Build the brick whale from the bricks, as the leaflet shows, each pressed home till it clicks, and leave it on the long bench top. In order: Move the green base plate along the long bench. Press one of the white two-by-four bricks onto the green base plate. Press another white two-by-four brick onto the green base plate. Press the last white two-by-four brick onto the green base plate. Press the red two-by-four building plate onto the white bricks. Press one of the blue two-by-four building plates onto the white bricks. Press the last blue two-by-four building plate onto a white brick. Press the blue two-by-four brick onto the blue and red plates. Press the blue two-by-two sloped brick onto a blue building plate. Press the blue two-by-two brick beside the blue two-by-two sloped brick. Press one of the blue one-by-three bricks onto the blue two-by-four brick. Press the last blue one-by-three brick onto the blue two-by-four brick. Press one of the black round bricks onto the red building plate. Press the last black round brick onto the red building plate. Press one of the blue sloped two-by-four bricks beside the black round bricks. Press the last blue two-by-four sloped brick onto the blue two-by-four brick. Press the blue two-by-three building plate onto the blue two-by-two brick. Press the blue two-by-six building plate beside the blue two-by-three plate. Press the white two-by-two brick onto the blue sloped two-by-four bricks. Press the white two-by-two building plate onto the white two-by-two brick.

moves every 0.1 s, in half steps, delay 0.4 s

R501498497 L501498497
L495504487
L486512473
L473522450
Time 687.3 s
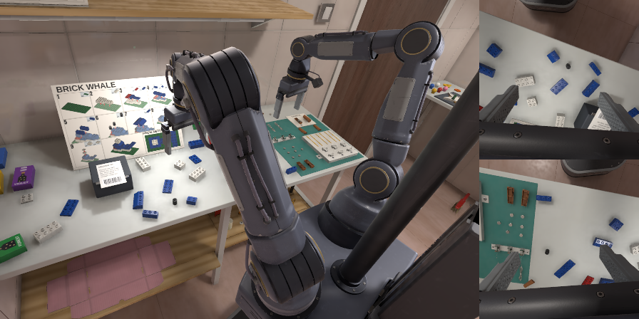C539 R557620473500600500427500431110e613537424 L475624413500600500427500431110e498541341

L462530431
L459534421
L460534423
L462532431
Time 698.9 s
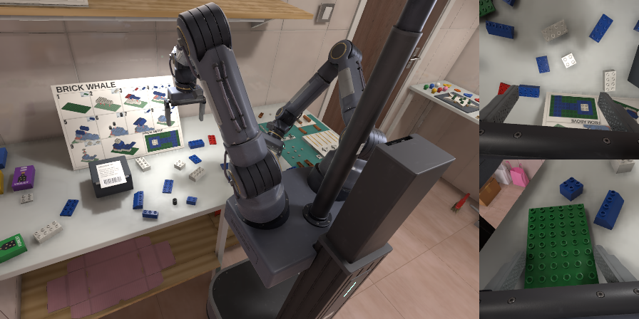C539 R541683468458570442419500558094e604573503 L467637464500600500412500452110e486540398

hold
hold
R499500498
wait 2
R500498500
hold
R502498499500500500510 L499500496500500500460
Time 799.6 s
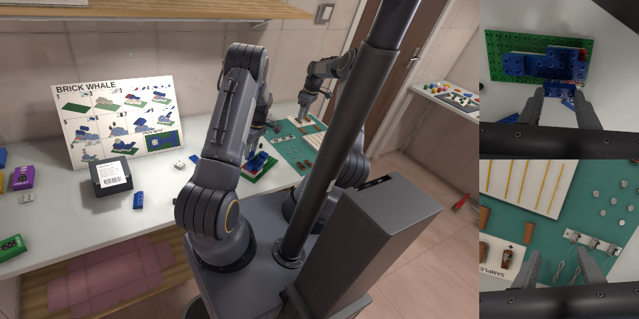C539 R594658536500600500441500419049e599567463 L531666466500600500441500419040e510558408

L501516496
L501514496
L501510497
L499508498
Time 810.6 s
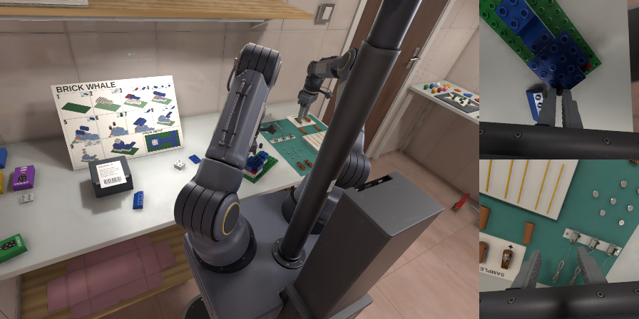C539 R594658535500600500441500419049e599567464 L525673459500600500515500401008e516557406

R400534428500528500500 L499496498
R396536425500532500500 L499492498
R397538427500532500500 L496476495
R401534432500530500500 L486462490500500500540
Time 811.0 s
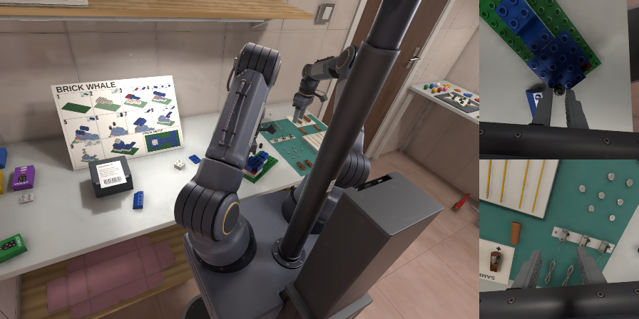C539 R581663527500600500433500426027e594562461 L525673459500600500515500401018e516557406

R417528441500524500500 L462462478500498500540
R430524449500518500500 L438474463500498500540
R448518461501512502500 L413492448500498500533
R465510474501508502500 L398506441
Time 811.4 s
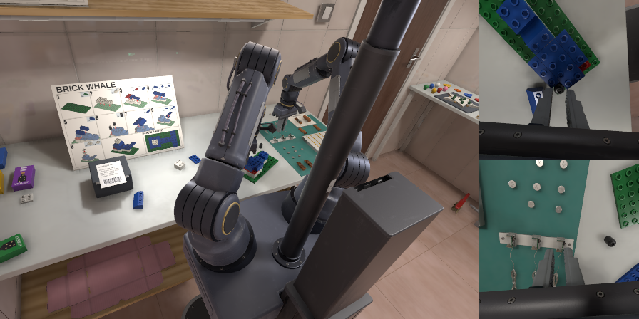C539 R562670514501600500419501441013e582559459 L525669459500600500515500401018e515554403

R482506485 L390514436500498500500
R491502493 L389516434
L386516433500498500500
L387516434500498500500
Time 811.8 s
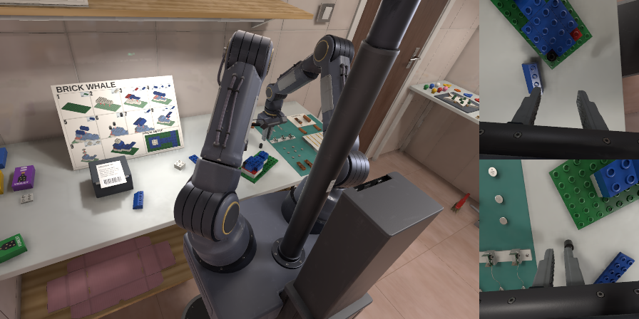C539 R549675505500600501413500451013e574558457 L510666451500600500517500401058e505547398

L387516434500496500500
R499498498 L385516435
L390516436498498501500
L390516436498498501500
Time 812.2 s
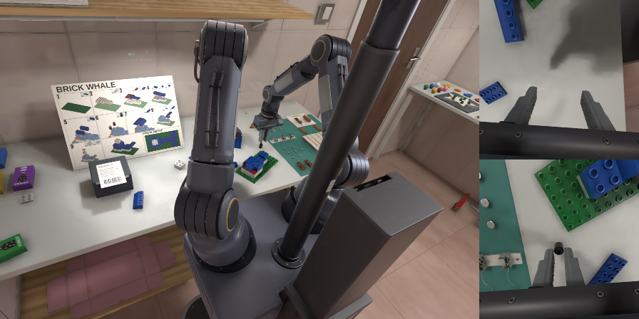C539 R547675503500600500412500452013e574558457 L487669437500600500518500402060e490544394

L392514437
L398514441501498502500e426510467
L413512448e438512469
L429510457e451510477
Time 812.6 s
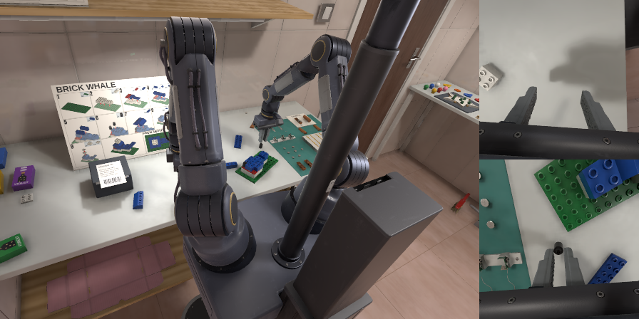C539 R547675503500600500412500452013e574558457 L463673424501600500520500402060e474544390

L449506470
L467504480500498500500
L483502487
L492498495
